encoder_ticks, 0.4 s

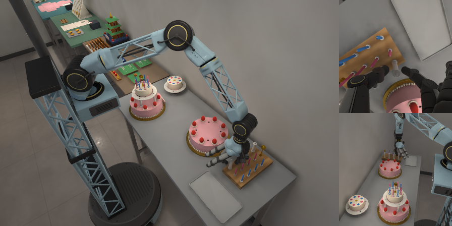R joints 30 68 -30 81 -142 -47 -43, 555 -565 92, -7 4 -100, -86 50 8, 31, tips 0 -29 175, 30 124 157, 0 26 178, -30 124 157. Torso joints 766. Camera 20 -992 1075, 32 65 -69, 86 -50 -8
2385,2818,1704,2965,431,1515,1563,31,0,-29,175,30,124,157,0,26,178,-30,124,157,766

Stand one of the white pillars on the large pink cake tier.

2384,2817,1705,2966,432,1516,1563,21,0,-25,175,30,124,157,0,21,178,-30,125,157,766
